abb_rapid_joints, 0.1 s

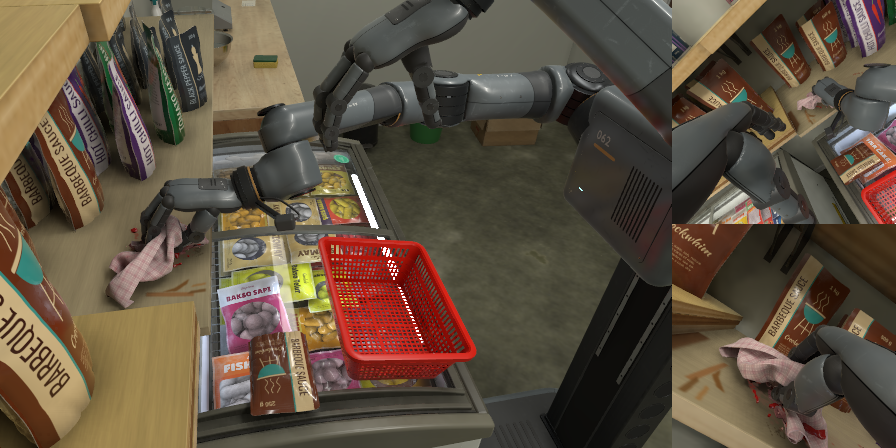R joints 91 22 -65 35 -147 32 -121, 873 13 1170, 63 11 -77, 77 0 63, 1, tips 17 39 123, 24 57 125, 6 56 126, -13 48 121. L joints 110 62 -61 91 88 -97 54, 592 131 1400, 0 0 -100, -100 0 0, 96, tips 17 13 122, 29 -106 123, 6 -107 125, -18 -107 121. Torso joints 686. Camera 732 603 1637, -15 -78 -61, -98 19 1
T_ROB_R: MoveAbsJ [91.1,21.9,-65.3,35.0,-146.8,32.4,-121.4], vmax, fine, tool0;
T_ROB_R: g_MoveTo 0.9;
T_ROB_R: Set_thumb [17.5,38.9,123.3];
T_ROB_R: Set_index [24.4,56.8,125.2];
T_ROB_R: Set_middle [5.6,55.8,126.2];
T_ROB_R: Set_ring [-12.6,47.8,121.2];
T_ROB_L: MoveAbsJ [110.2,62.2,-60.7,91.2,87.6,-97.0,53.7], vmax, fine, tool0;
T_ROB_L: g_MoveTo 96.0;
T_ROB_L: Set_thumb [16.9,12.7,121.9];
T_ROB_L: Set_index [29.1,-106.0,123.5];
T_ROB_L: Set_middle [5.6,-106.9,124.6];
T_ROB_L: Set_ring [-18.0,-107.0,121.0];
Set_torso [685.9];

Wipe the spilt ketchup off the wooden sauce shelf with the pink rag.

T_ROB_R: MoveAbsJ [90.8,22.6,-65.3,34.9,-145.7,32.9,-122.5], vmax, fine, tool0;
T_ROB_R: g_MoveTo 0.0;
T_ROB_R: Set_thumb [23.0,75.7,102.8];
T_ROB_R: Set_index [22.3,33.6,114.6];
T_ROB_R: Set_middle [5.6,39.9,117.6];
T_ROB_R: Set_ring [-12.7,47.9,121.0];
T_ROB_L: MoveAbsJ [110.3,61.9,-60.9,90.8,87.5,-96.9,53.6], vmax, fine, tool0;
